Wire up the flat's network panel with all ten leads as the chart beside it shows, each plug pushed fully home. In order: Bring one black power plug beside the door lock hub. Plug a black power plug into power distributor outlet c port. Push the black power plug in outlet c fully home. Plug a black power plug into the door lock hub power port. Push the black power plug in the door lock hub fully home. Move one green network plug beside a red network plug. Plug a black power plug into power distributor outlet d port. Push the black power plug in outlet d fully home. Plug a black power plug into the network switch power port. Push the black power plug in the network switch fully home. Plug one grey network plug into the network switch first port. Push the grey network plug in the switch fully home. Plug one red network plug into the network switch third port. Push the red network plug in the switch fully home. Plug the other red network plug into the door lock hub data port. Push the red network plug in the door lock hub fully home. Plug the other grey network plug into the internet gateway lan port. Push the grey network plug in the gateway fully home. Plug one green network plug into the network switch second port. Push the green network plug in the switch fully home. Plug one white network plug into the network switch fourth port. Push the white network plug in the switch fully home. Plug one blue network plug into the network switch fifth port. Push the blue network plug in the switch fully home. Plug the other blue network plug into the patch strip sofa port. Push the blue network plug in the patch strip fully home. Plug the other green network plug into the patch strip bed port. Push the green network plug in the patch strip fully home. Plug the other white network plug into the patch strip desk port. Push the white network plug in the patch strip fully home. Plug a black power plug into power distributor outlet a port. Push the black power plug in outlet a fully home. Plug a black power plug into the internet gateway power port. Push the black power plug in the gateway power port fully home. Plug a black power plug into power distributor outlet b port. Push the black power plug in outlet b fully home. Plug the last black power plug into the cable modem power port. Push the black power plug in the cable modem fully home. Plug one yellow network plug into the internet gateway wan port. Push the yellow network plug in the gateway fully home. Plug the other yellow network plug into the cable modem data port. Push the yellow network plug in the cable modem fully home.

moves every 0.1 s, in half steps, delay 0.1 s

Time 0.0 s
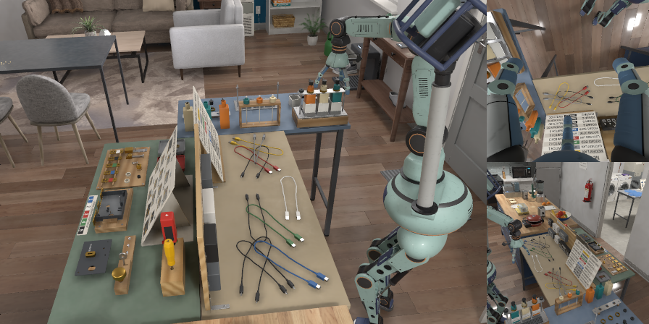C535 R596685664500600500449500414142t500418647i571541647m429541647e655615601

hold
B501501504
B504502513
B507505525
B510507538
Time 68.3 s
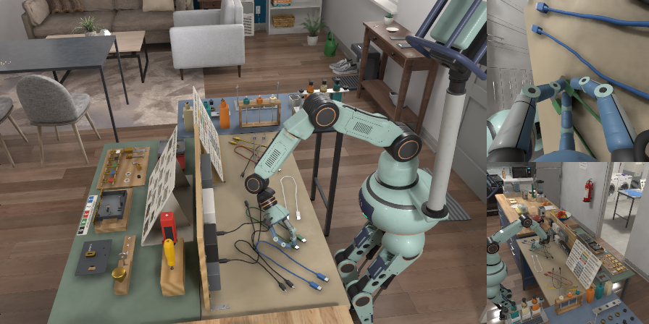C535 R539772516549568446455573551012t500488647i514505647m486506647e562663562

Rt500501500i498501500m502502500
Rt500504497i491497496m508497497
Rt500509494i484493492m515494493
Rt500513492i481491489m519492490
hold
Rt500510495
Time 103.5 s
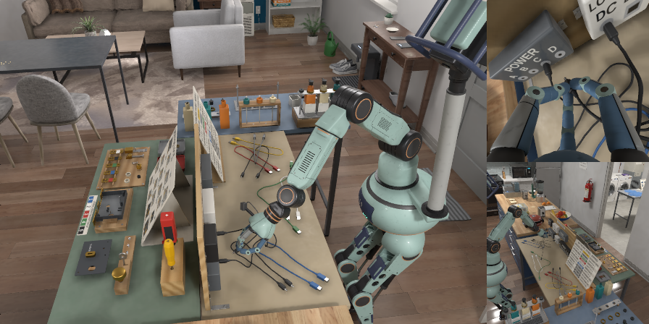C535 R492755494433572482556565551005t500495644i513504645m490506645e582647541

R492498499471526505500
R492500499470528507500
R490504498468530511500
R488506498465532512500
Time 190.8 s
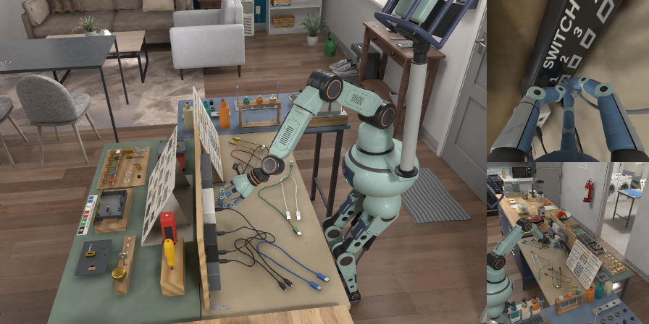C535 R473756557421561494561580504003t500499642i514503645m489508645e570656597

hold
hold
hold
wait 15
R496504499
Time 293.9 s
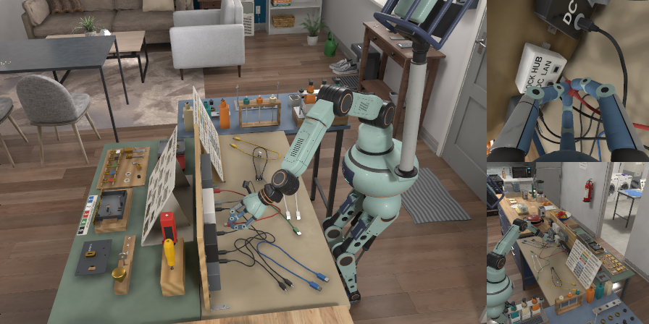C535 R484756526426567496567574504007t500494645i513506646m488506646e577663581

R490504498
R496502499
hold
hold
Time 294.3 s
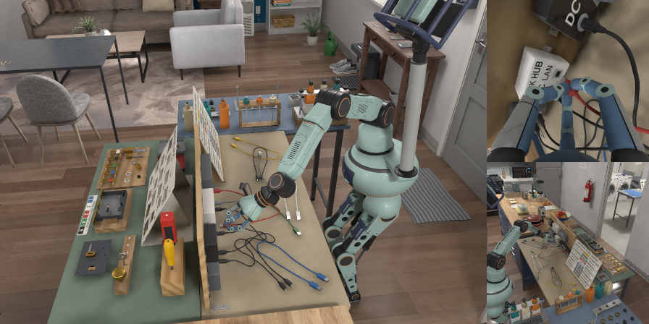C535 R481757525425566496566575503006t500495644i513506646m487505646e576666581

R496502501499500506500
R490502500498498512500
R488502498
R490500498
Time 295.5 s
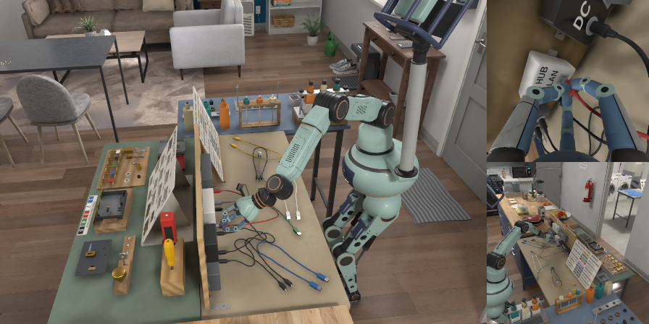C535 R477757525421562495562579503006t500496644i513506646m488506646e575669581

R490502500t500508495
R488502500i482492490
R488504498m518491490
R488504498
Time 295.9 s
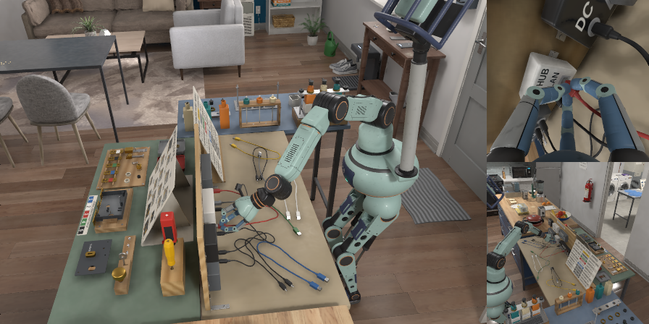C535 R476757525421562495562579503005t500497643i513506646m488506646e574669581

R488504498
hold
hold
Rt500506497i483492491m517491490
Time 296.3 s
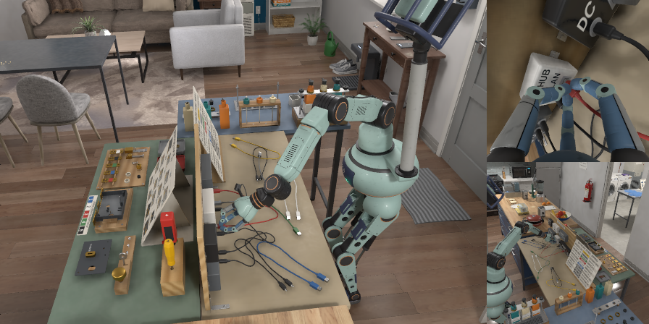C535 R475757525421562495562579503004t500498643i513506646m488506646e574670581

R498502500t500502499i487494494m513493493
R502500500t500493502i495499498m504498498
R502500500t500487503i500503500m498502500
R506498501t500486504i501504501m498503501
R526494502m498503501
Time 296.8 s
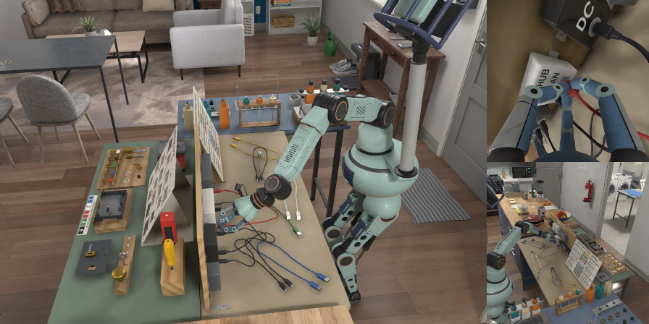C535 R476757525421562495562579503012t500488645i515506646m486506646e574669581

R544490505t500497501i500503501
R534492504m499502500
Ri499500500m500501500
R500502500i500499500m500500499
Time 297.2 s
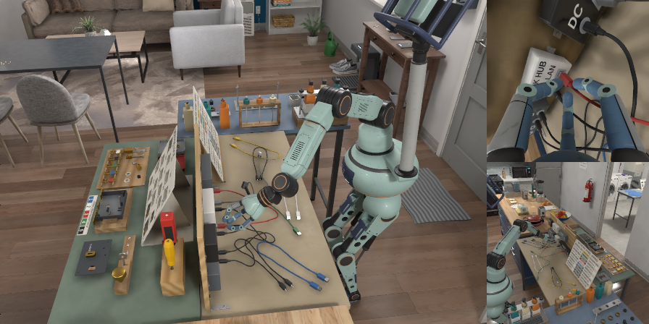C535 R483755526421561495561579503019t500483647i515510647m485509647e577664581

Rm500499500
hold
Rt500506500i495497500m504498501
R496500499m505498500
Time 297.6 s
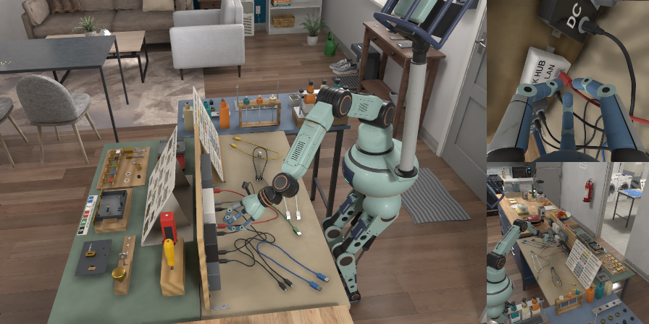C535 R482755526421562495562579503019t500483647i515509647m485508647e577664581

R494502501t500506500i494497500m505497500
R494504501t500506499i494497499m506497499
R496504499t500506500i494497500m505497500
R496504499t500505500i495497500m505497500
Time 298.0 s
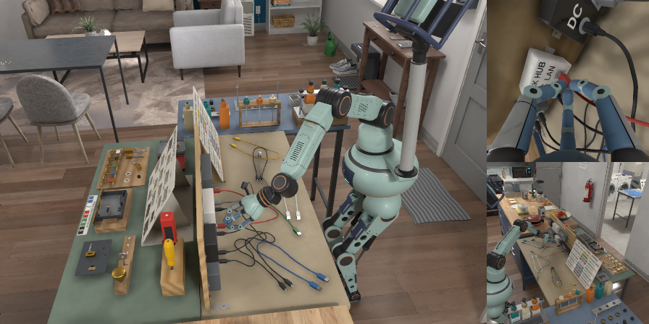C535 R481756526421562495562579503005t500490647i509505647m490506647e577665581

R496506499i498498499
R494502499t500505497i493496496m506496496
R490498498t500508496i490494494m510494494
R486496500t500508496i489493494m510493494
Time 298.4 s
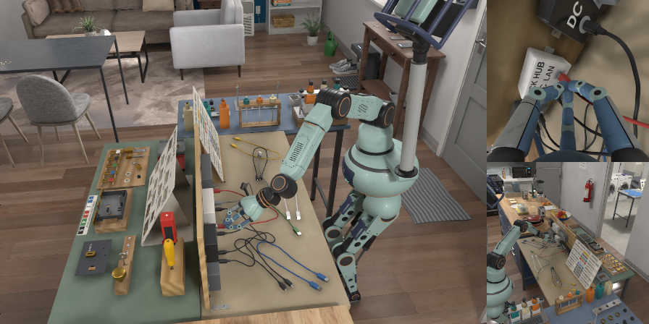C535 R481756526421562495562579503000t500493647i507504648m493505648e576666581

R482494499i488493494m511493494
R478494498t500506497i490493494m510493494
R478496498
R480498501
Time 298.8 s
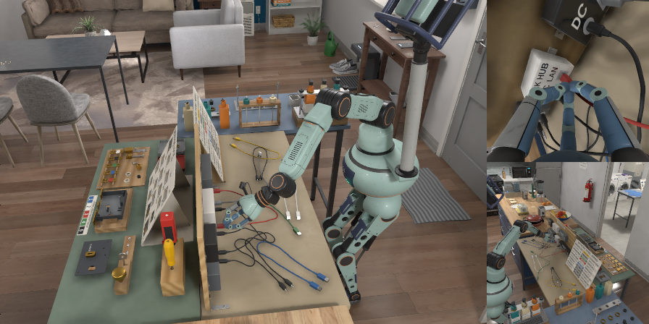C535 R479755525422562495562578503000t500496646i507506648m493506648e576666581

R480494501
Rt500504498
hold
R482498499
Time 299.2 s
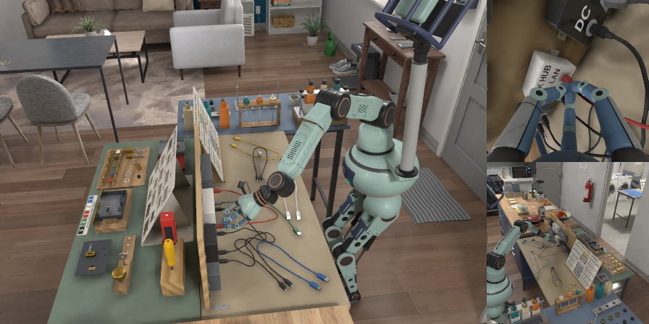C535 R479755525422563495562578503001t500497646i508509649m493509648e575666581

hold
hold
R492500499500500502500
R502502498m509491494
R508500499500500500500t500499499i493493495m505493496
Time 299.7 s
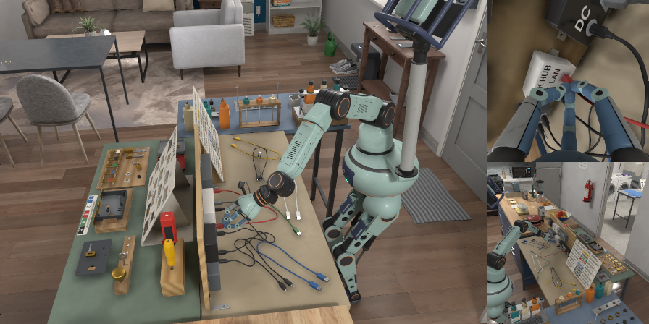C535 R479755525422563495563578503000t500497646i508508649m493508648e576666581

R510498500t500491500i502499497m497499498
R512494500t500487500i508503498m491503499
R514490502t500488501i509504500
R516486503i507504501
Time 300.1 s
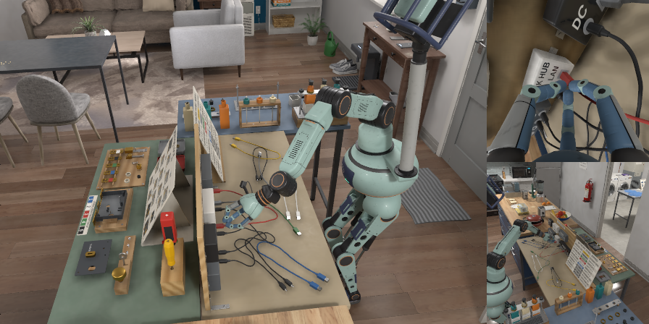C535 R481754525422563495563578503010t500486646i511506646m489507646e577664581

R517482505
R524476512500504500500
R533470522500510500500t500497500i503502500m497502500
R545466546500520498500
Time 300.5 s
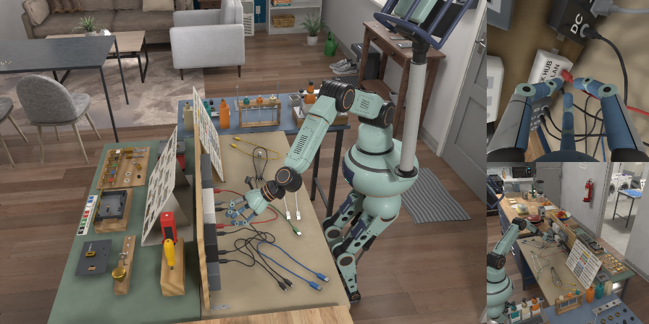C535 R486749527422563496563578502021t500481647i516509647m485509646e579659583

R548468573500530498500
R542478599500538498500
R533490617500546498500
R525500626501552496500
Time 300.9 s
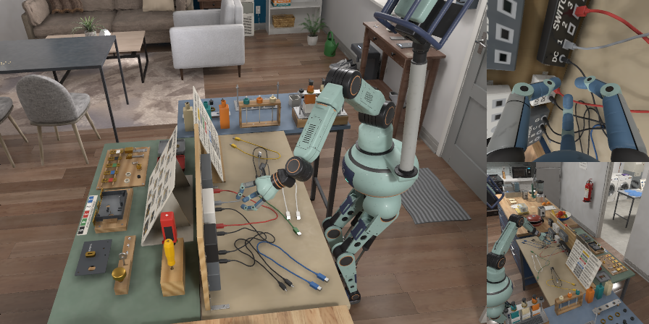C535 R496744546424563514562578486026t500479647i518511647m482511646e585649587

R519504623501554496500
R519504627501558496500
R517504627501560496500
R517506629499562496500
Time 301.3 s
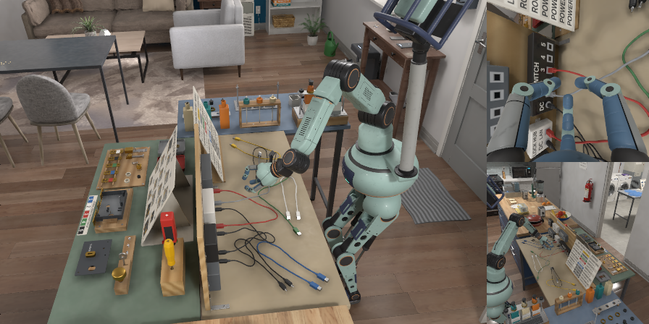C535 R501744577439565546551576460027t500479647i519511647m482511646e583644595

R517506627499562496500
R515506626500560498500
R515510628500560498500
R517514629498560498500
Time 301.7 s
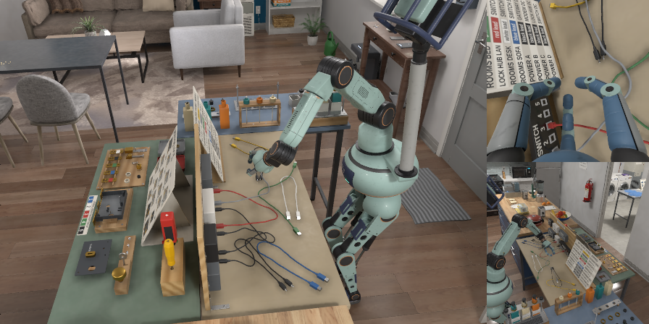C535 R506745605466566566529575440027t500479647i519511647m482511646e578644602

R517516629498558498500
R515522626498552498500
R515530624498548498500
R515538614498542498500
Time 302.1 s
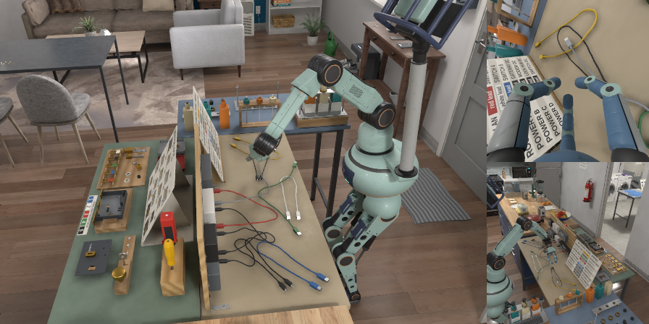C535 R510749630491568573507573432027t500479647i519511647m482511646e572646610

R512544597500534500500
R508546570500522500500
R506544548500512500500
R505534529
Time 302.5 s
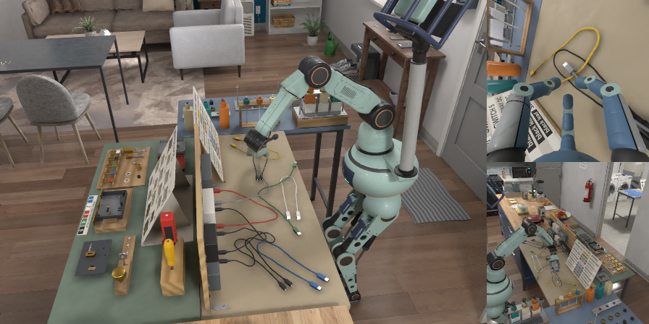C535 R513759649508568572492573432027t500479647i519511647m482511646e564651619

R503528517
R501514506
hold
R500500500
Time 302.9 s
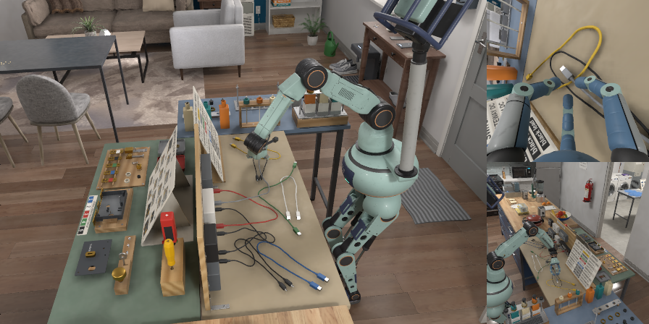C535 R513764652509568573492573432027t500479647i519511647m482511646e561654621

hold
R501500504t500499500m499500500
R505500517499500506500
R507504532498500514500
R508512538499500518500
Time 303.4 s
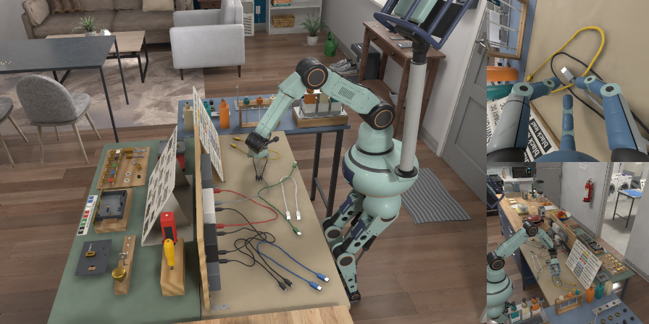C535 R514764655506569572489572432028t500478647i519511647m481511646e562653622

R508522538499500520500
R506528525497498518500
R504528511498498514500
R503522505498500510500
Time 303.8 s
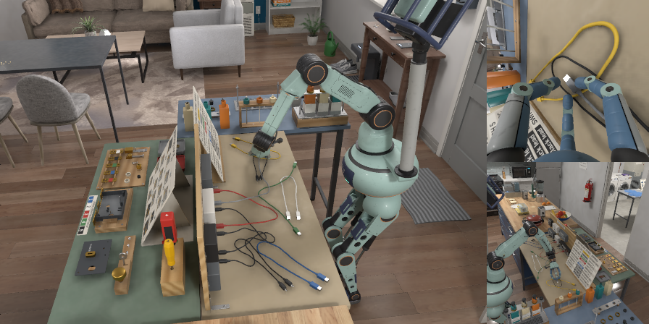C535 R515769661496570571480569431028t500478647i519511647m481511647e563651625

R502514502499500506500i501501500
R499510504
Rt500505500i497501501m504498500
R499508504
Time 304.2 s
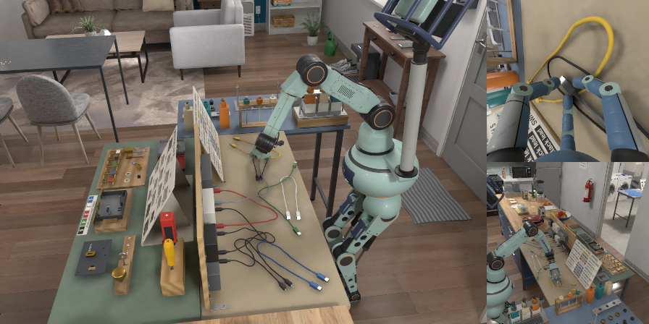C535 R515771661494571570478568430025t500479647i517506645m481511647e562652626

Rt500505500i497502501m504498500
Rt500505500i496502501m504498500
Rt500505500i496502501m504497500
Rt500505500i500504501m501500500
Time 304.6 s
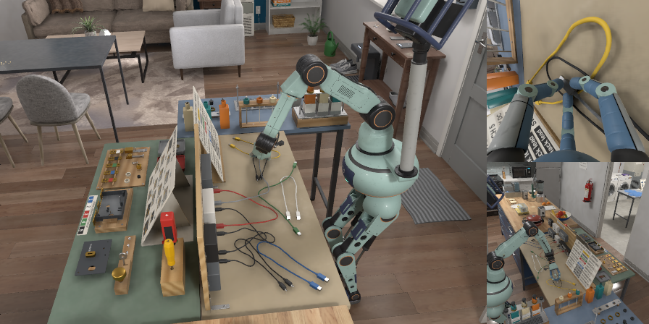C535 R515771661494571570478568430016t500485647i514504646m485509647e562652626

Rt500505500
Rt500505500
Rt500505500
Rt500505500
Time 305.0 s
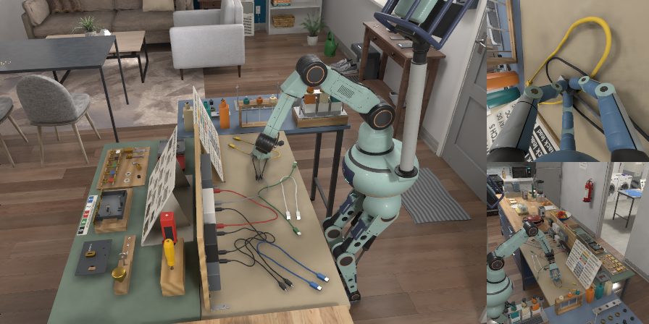C535 R515771661494571570478568430011t500491647i514503646m485509647e562652626

Rt500501499i499504501m502499499
Rt500506496i492500497m509494495
Rt500507496i491499497m510494495
Ri490499496m511494495
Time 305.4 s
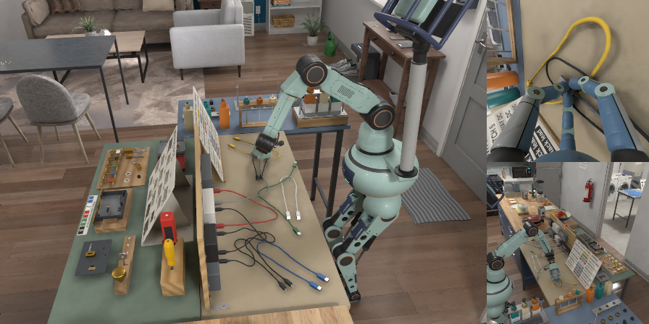C535 R515771661494571570478568430007t500494646i513503645m486508646e562652626

Rt500506497i490499496m511494495
Rt500507496i489498495m512494494
Rt500508496i488498495m513493494
Ri487497494m514492493
R498500502t500509495i486497493m515492492
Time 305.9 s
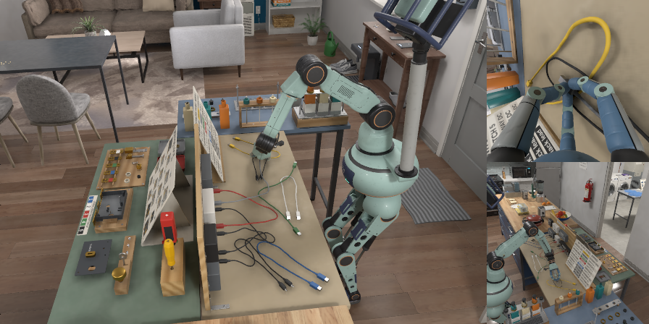C535 R515771661494571571478568430006t500495645i513502645m487507646e562652626

R498496502t500510495i485496493m516491491
R498492502t500510494i484496492
R498486500t500509495i485496492
R500478500t500505497i489498495m511494494
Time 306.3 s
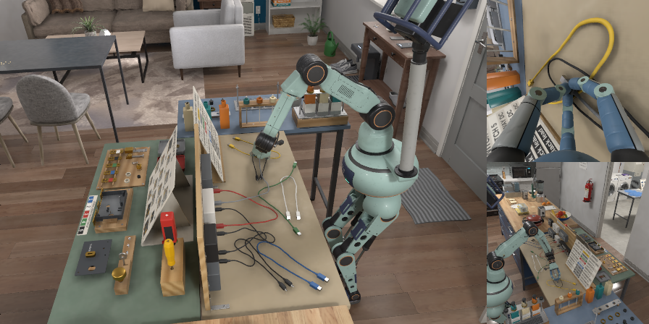C535 R515770662494570571478568430004t500497645i513503645m487507647e562651626

R500472500
R500482500
R500494500
hold
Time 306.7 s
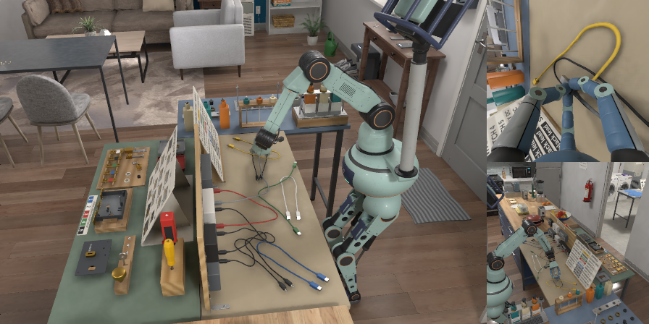C535 R515766662494570571478568430005t500497645i513503646m487507647e565648626

hold
R501502506504500499500
R502506514507500495500
R501514520510500491500
R500518522512498488500
